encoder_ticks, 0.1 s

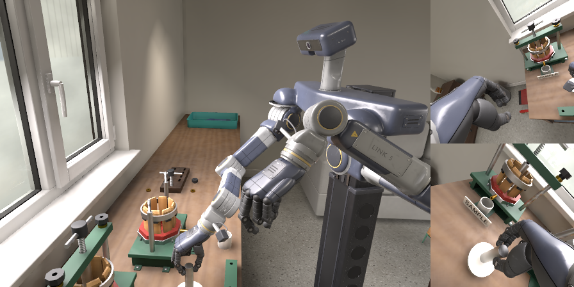R joints -16 53 -64 64 10 -82 75, 516 134 101, 0 0 -100, 100 -6 0, 20, tips 15 27 124, 24 62 125, 6 62 125, -10 41 65, -21 39 59. L joints 92 91 -56 114 85 -89 31, 396 381 404, 0 0 -100, -98 -17 0, 16, tips 15 -31 125, 24 -63 125, 6 -63 125, -10 -41 66, -21 -39 60. Torso joints 609. Base. Camera 590 855 735, -20 -93 -31, -98 21 1
1864,2652,1319,2771,2167,1114,2901,20,15,27,124,24,62,125,6,62,125,-10,41,65,-21,39,59,3091,3086,1416,3343,3018,1031,2404,16,15,-31,125,24,-63,125,6,-63,125,-10,-41,66,-21,-39,60,609,0,0,2048

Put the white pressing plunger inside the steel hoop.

1863,2654,1320,2771,2168,1112,2900,5,16,38,121,23,57,123,6,55,122,-10,41,62,-20,39,56,3091,3086,1416,3343,3018,1031,2404,17,15,-32,125,24,-63,125,6,-63,125,-10,-41,66,-21,-39,59,609,0,0,2048
